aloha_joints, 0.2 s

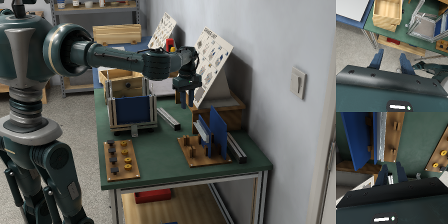R joints 72 82 -81 99 86 -81 130, 401 -468 1011, 1 0 -100, -91 40 -1, 24. L joints 81 108 -76 135 106 -53 -16, 354 323 1151, 50 -41 -76, -64 -77 0, 46. Torso joints 505. Base. Camera -870 -1246 1641, 75 52 -41, 56 -83 -2
[1.418, 1.879, -1.327, 2.354, 1.842, -0.925, -0.271, 0.42, 1.257, 1.434, -1.417, 1.721, 1.504, -1.414, 2.275, 0.22, 0.505, 0.000, 0.000, 0.000]

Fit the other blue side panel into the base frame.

[1.418, 1.878, -1.327, 2.353, 1.842, -0.925, -0.271, 0.42, 1.220, 1.438, -1.414, 1.558, 1.520, -1.365, 2.345, 0.22, 0.505, 0.000, 0.000, 0.000]
